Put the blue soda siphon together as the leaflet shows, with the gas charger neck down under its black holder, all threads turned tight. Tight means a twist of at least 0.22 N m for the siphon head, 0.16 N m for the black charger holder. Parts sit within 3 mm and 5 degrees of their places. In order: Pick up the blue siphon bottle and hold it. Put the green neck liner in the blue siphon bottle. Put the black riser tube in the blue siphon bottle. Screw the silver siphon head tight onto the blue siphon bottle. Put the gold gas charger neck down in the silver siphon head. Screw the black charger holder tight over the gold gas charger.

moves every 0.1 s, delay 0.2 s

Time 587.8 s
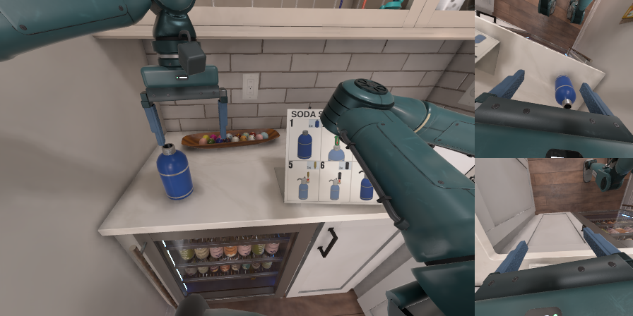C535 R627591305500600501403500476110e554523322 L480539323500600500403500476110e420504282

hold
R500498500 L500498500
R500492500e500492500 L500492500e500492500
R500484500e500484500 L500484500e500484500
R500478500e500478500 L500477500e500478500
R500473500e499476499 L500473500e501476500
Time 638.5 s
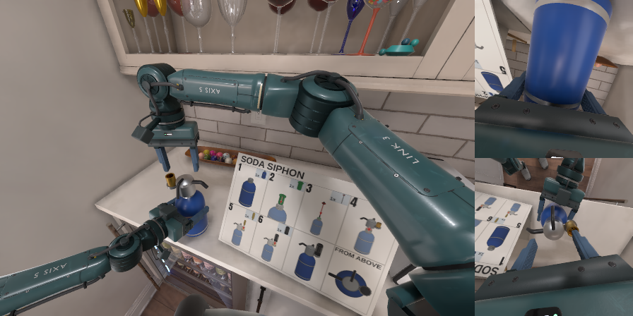C535 R465569337501600500400501490069e537521318 L467607341551521583415500553090e381575252

R500515499499467500500
R500528499499482500500
R500537500500494500500
R501535500
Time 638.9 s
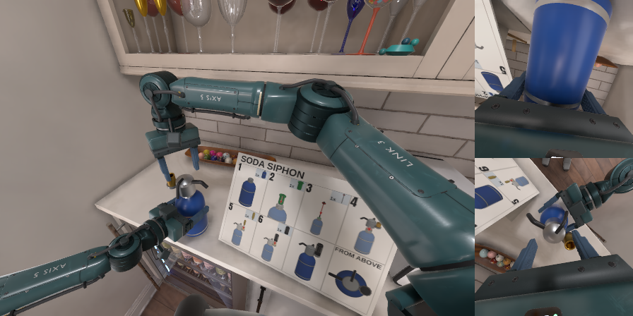C535 R465574337501600500421501438069e537524319 L467607341551521583415500553090e381575252

R501524500500500500471
R500512500
R500504500
hold
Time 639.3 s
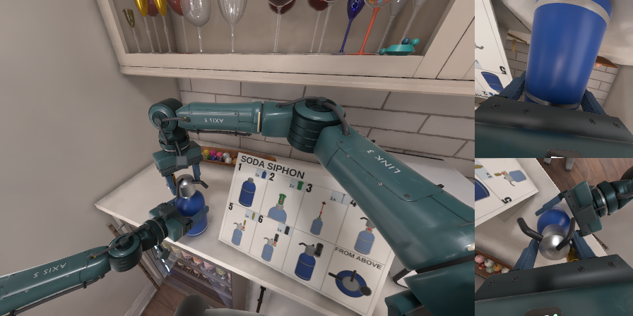C535 R466587337502600500423501436058e538531321 L467607341551521583415500553090e381575252

hold
hold
R501500501500502500500
R500500501501509500500
R500501501501518500500
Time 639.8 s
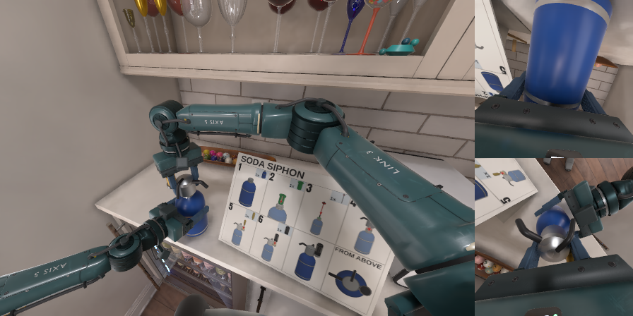C535 R465587337501600500423501437051e538531321 L467607341552521583415500553090e381575252

R500501500501532500500
R501501501501545500500e501493499
R501501501500553499500
R501501500500555499500
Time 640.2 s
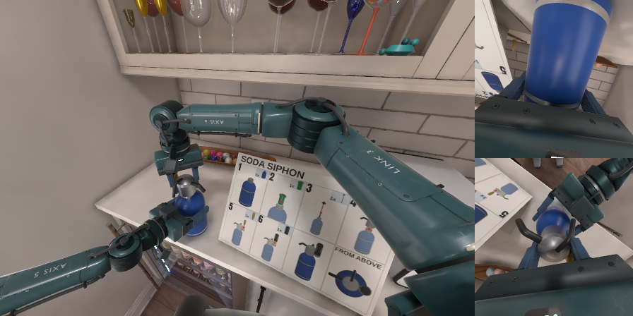C535 R465587337501600500406501467051e538531321 L467607341552521583415500553090e381575252

R501501500501555499500
R501501500500556499500
R500501500500556499500
R500501500500556498500
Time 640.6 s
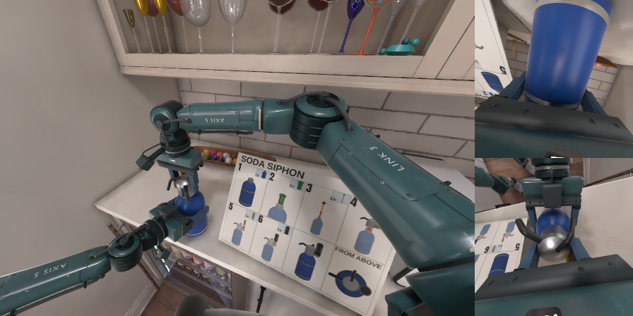C535 R465587337500600500410500545051e538528321 L467607341551521583415500553090e381575252

R500501500500555498500e497492497
R501501500499555499500
R501501500499556499500
R500501500499556499500
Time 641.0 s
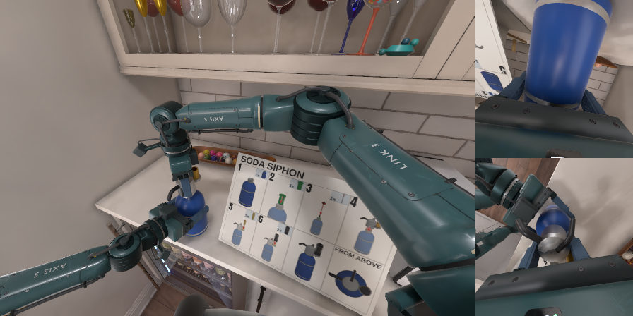C535 R465587337500600501470500596051e538526320 L467607341551521583415500553090e381575252

R500501500499556499500
R500502500499556499500e496491496
R500502500499555499500
R500502500499556499500
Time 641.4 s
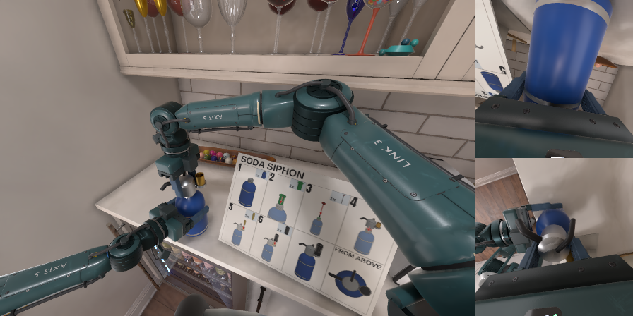C535 R465587337501600501549499587051e537523319 L467607341551521583415500553090e381575252

R500502500499556499500
R500502500499556499500
R500502500500556499500
R500502500500556499500
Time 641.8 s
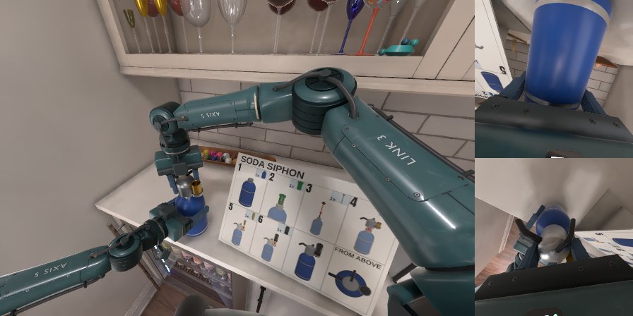C535 R465587337501600500597499524051e536519317 L467607341551521583415500553090e381575252

R501502500500554499500
R501502500500550499500
R501502500500540499500
R501502500500527499500e495494496
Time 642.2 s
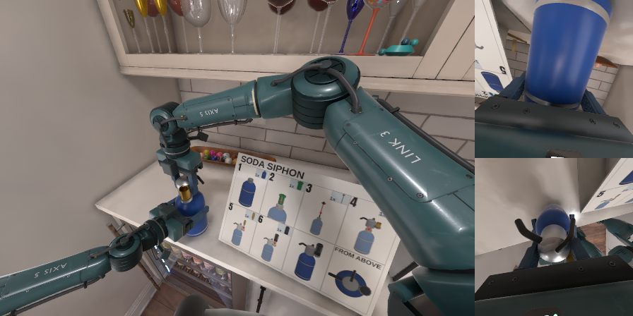C535 R465588337501600500585500448051e535516316 L467607341551521583415500553090e381575252

R501502500500513499500
hold
hold
R501502500500500499518
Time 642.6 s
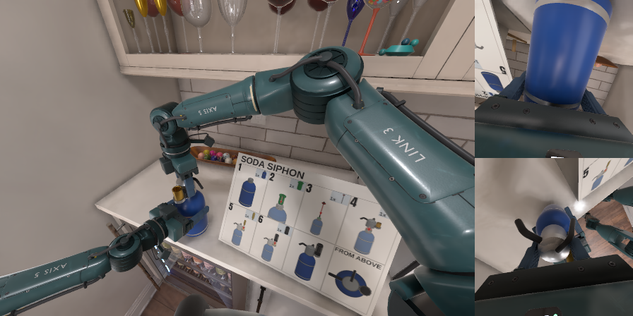C535 R465588337500600500563500423051e534513314 L467607341551521583415500553090e381575252

hold
hold
hold
hold
hold
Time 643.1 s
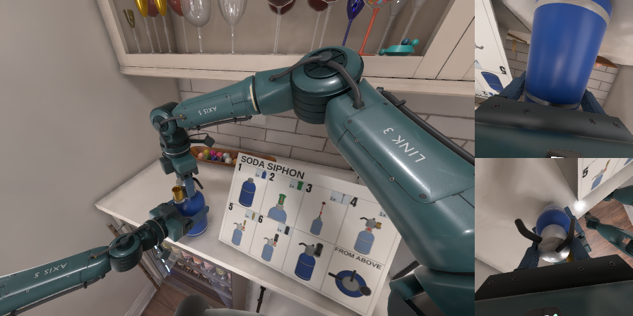C535 R465588337500600500563500422052e534513314 L467607341551521583415500553090e381575252

hold
hold
R500498500
R500491500
R499482500
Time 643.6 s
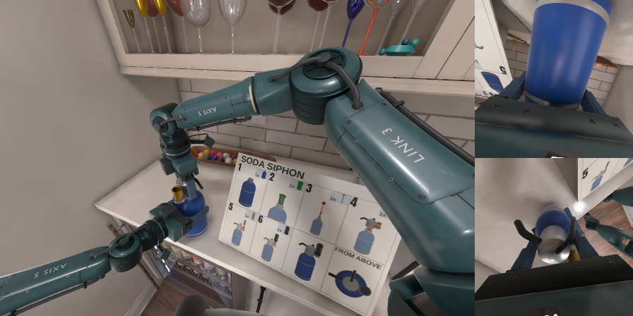C535 R466588337501600500563499422069e533513314 L467607341551521583415500553090e381575252

R499468500
R499459500500498500500
R500467501500486500500
R500482500499472500500
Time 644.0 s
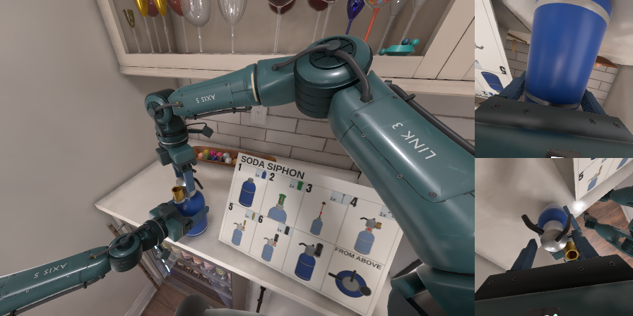C535 R465578337501600500563500423069e534510313 L467607341551521583415500553090e381575252

R500492501499459500500
R500496501500450500500
R500499500500446501500
R500500499500444501500
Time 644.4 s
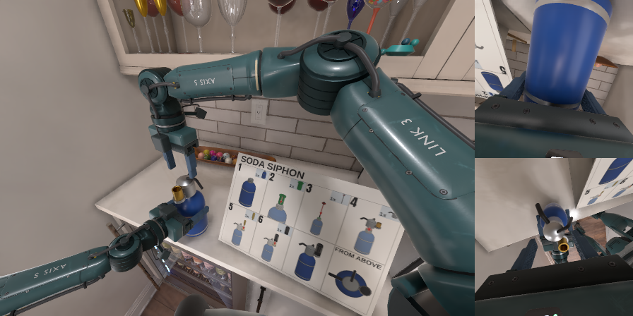C535 R465570337501600500591499458069e535509312 L467607341551521583415500553090e381575252

R500500500500443500500
R500500500500443500500e501506503
R500500500499444500500
R500500500499444501500
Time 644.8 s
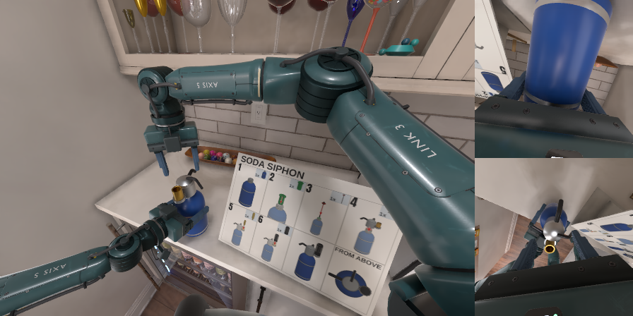C535 R465570337501600500593499538069e536513315 L467607341551521583415500553090e381575252

R500500500500443501500
R500500500500443501500
R500500500500444500500
R500500500500444500500
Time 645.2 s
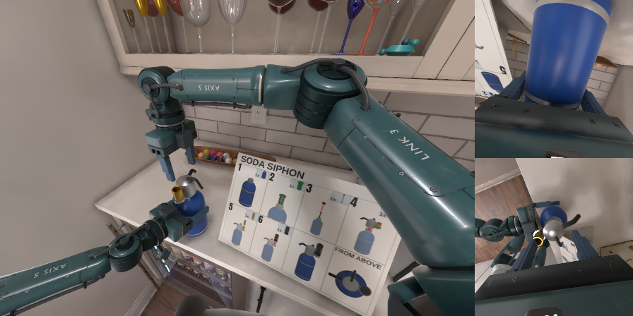C535 R465570337501600500535500594069e537516316 L467607341551521583415500553090e381575252

R500500500500443501500
R500500500500443500500
R500500500500444500500e499503501
R499500500500444500500
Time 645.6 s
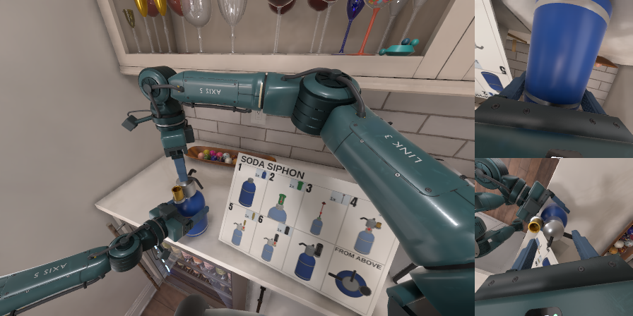C535 R465570337501600500455500589069e537520318 L467607341551521583415500553090e381575252

R500500500499443500500
R500500500499444500500
R500501500500445501500
R500504500500448501500
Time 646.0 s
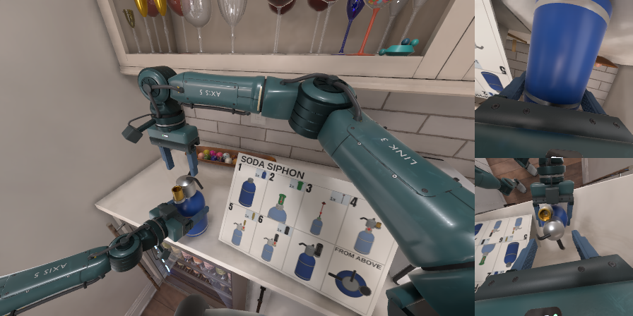C535 R465570337501600500404501528069e537522319 L467607341551521583415500553090e381575252

R500508500500456500500
R500514500500467500500
R500528499500481500500
R501538500
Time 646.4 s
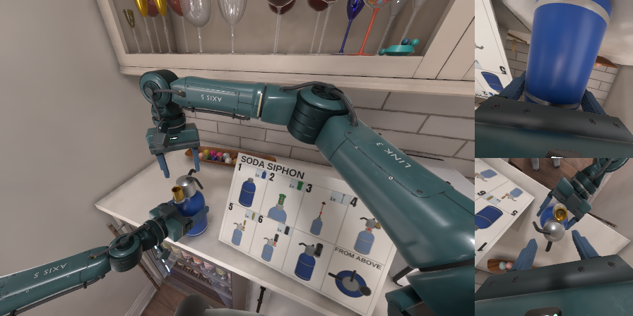C535 R465573337501600500408501460069e537525320 L467607341551521583415500553090e381575252

R501536500
R500525500500501500471
R500512500
hold
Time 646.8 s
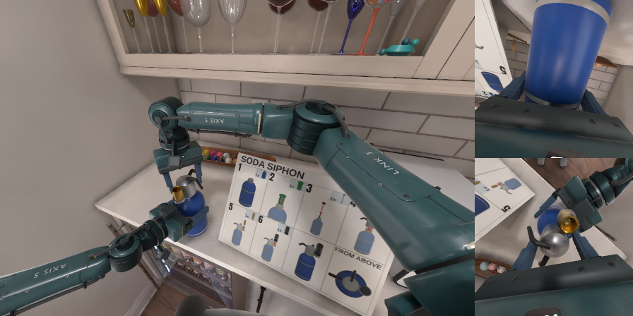C535 R466586337501600500413501451068e538532321 L467607341551521583415500553090e381575252

R500500500
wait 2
R501500500500501500500
R500500500500508500500
R500500500500517500500
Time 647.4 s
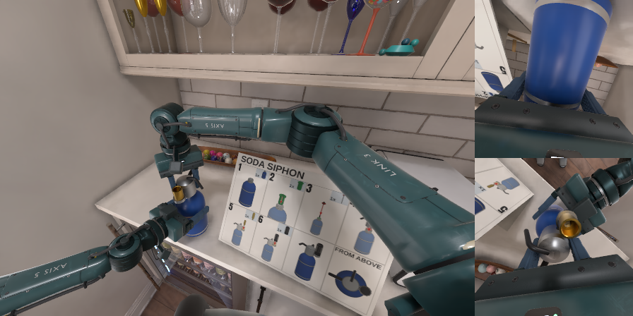C535 R465588337501600500413501451051e538534322 L467607341552521583415500553090e381575252

R500500500500532500500e500494499
R501500500500545500500
R501500500500552500500
R500500500500554499500
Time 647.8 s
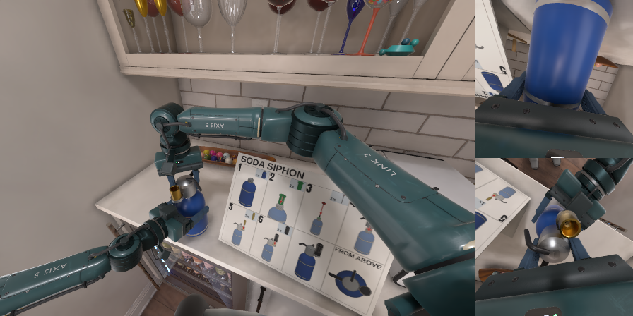C535 R465588337501600500403501474051e538533321 L467607341552521583415500553090e381575252

R500500500500554499500
R500500500500554499500
R501501500500555499500
R500501500500555499500
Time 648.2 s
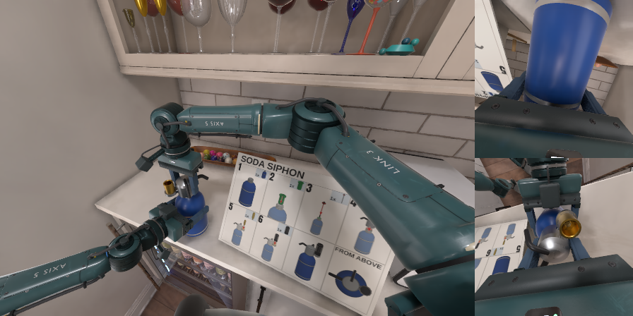C535 R465588337501600500413501549051e538531321 L467607341552521583415500553090e381575252

R500501500500556499500
R500501500500555499500
R500501500500555499500e498492498
R500501500499555499500
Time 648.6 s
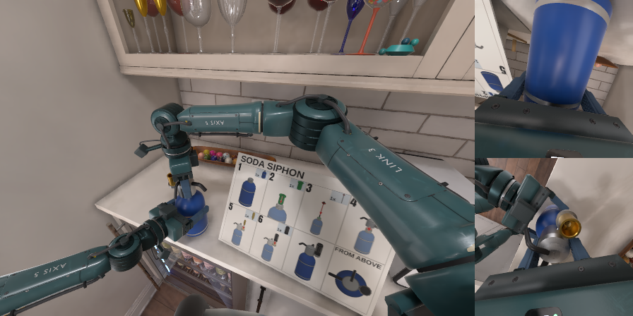C535 R465588337500600500475500597051e538529321 L467607341551521583415500553090e381575252

R500501500499555499500
R500501500499555499500
R500501500500555499500
R500501500500555499500
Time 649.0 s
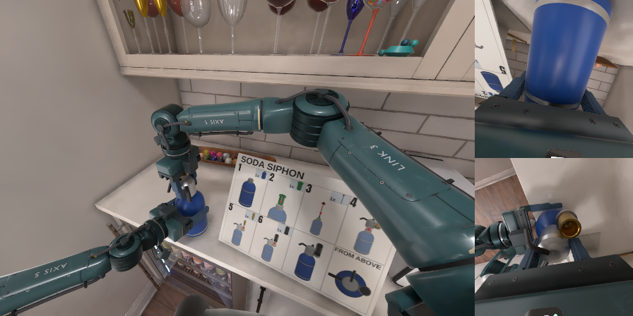C535 R465589337501600500552499586051e538527320 L467607341551521583415500553090e381575252

R500501500500554499500
R500501501499550499500
R500501501499538499500e496494497
R501501500500525499500
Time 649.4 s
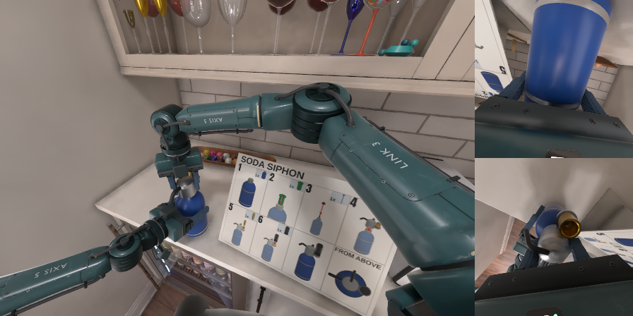C535 R465589337501600501597499523051e537524319 L467607341551521583415500553090e381575252

R501501500500513499500
hold
hold
hold
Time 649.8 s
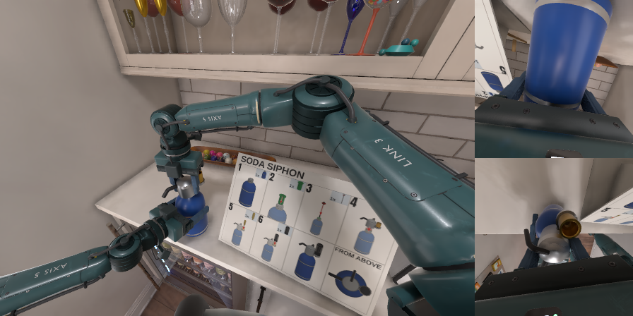C535 R465589337501600501598499483051e537522319 L467607341551521583415500553090e381575252

R501501501500500499518
hold
hold
R499500499
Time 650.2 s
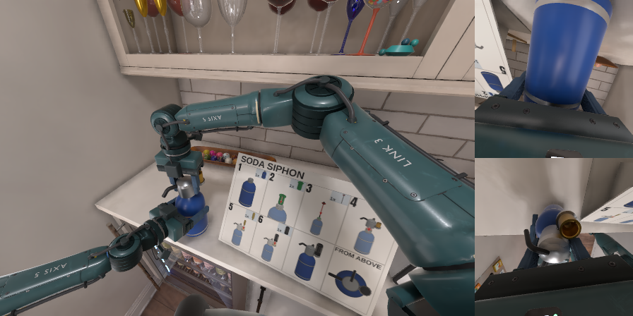C535 R466589337501600501598499482057e537522319 L467607341551520583415500553090e381575252

R499496499
R500488499
R500475500
R500463501
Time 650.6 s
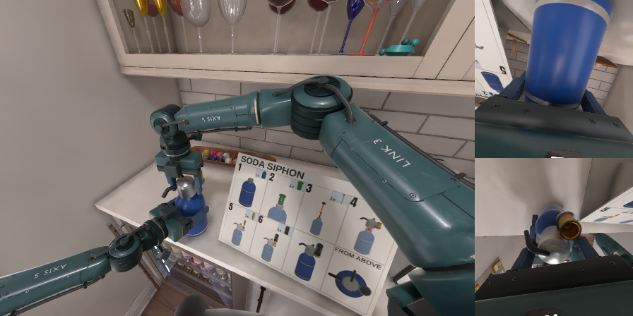C535 R465589337502600500598499482069e536522318 L467607341551520583415500553090e381575252

R500462501500494500500
R500472500500483500500
R500484500499469500500
R500492500499458500500
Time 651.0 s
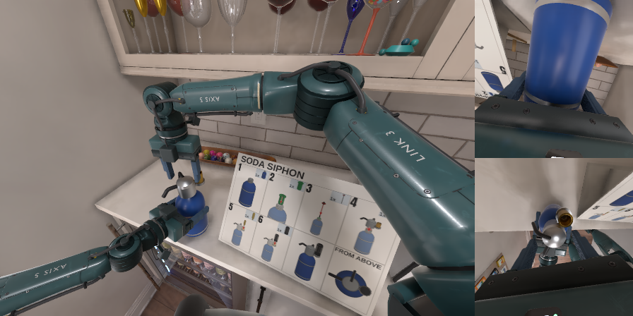C535 R466576337501600500599499485069e537516317 L467607341551520583415500553090e381575252

R500497500500450501500
R500499500500446501500
R500500500500446500500
R500500500500445500500
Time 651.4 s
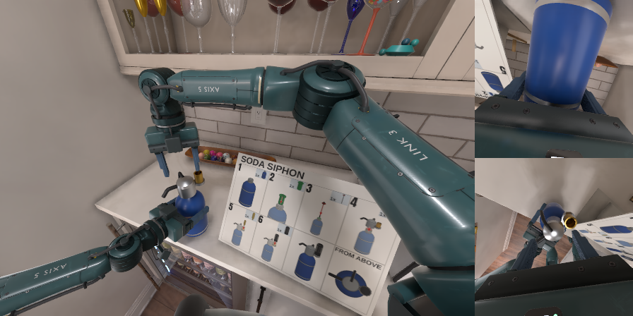C535 R465571337501600500592499540069e537517317 L467607341551520583415500553090e381575252

R500500500500445501500
R500500500500445501500
R500501500500445500500e499504501
R500500500500446500500
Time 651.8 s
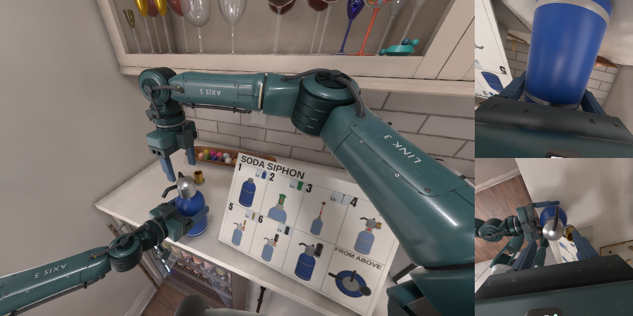C535 R466571337501600500535499594069e537521318 L467607341551521583415500553090e381575252

R500500500500445500500
R500500500499445500500
R500501500499446500500
R500502500500448500500
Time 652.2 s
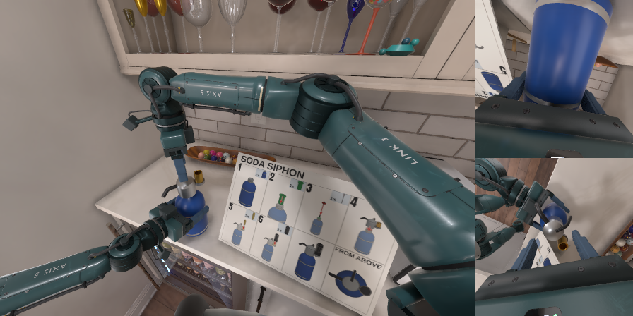C535 R466571337501600500458500591069e537522319 L467607341551521583415500553090e381575252

R500506500500454501500
R500512500500464501500
R500523500500477500500
R500534500500490500500
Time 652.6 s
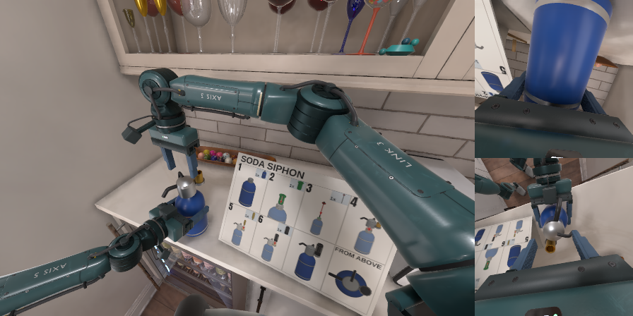C535 R465572337501600500408501538069e537525320 L467607341552521583415500553090e381575252

R500537500
R501529500500500500500
R500517500500500500471
R500507499
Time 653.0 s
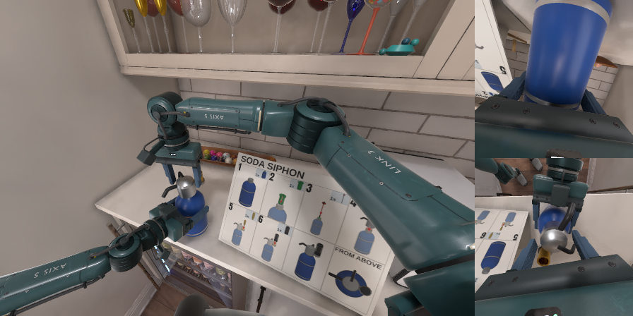C535 R466584337501600500402501518069e538532321 L467607341551521583415500553090e381575252

hold
R500500500
hold
hold
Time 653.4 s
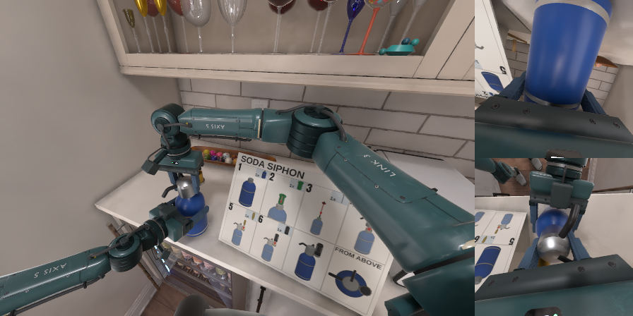C535 R466589337501600500402501518051e538534322 L467607341552521583415500553090e381575252

R500500500500504500500
R500500500500511500500
R501500500500524500500
R501500500500537500500e500495500
